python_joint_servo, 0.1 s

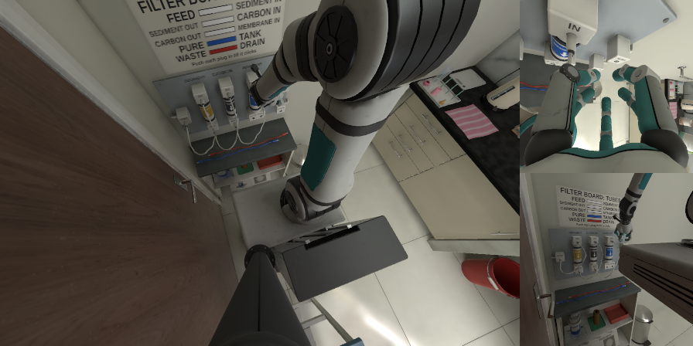R joints -4 5 139 78 -27 48, 553 -79 434, 62 -41 -67, -62 -78 -10, 41, tips 0 -28 147, 27 -8 147, 17 23 147, -17 23 146, -27 -9 146. Torso joints 893. Base. Camera -6 169 1013, 34 -11 -93, -31 -95 0
arm.servo_j([-0.068, 0.090, 2.431, 1.365, -0.480, 0.842])
arm.gripper.move(0.041)
arm.move_thumb(0.000, -0.028, 0.147)
arm.move_index(0.027, -0.008, 0.147)
arm.move_middle(0.017, 0.023, 0.147)
arm.move_ring(-0.017, 0.023, 0.146)
arm.move_little(-0.027, -0.009, 0.146)
torso.move(0.893)
base.move(0.000, 0.000, 0.000)

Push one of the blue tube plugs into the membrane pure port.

arm.servo_j([-0.026, 0.183, 2.444, 1.285, -0.547, 1.041])
arm.move_middle(0.016, 0.023, 0.147)
arm.move_ring(-0.017, 0.023, 0.147)
arm.move_little(-0.027, -0.009, 0.147)
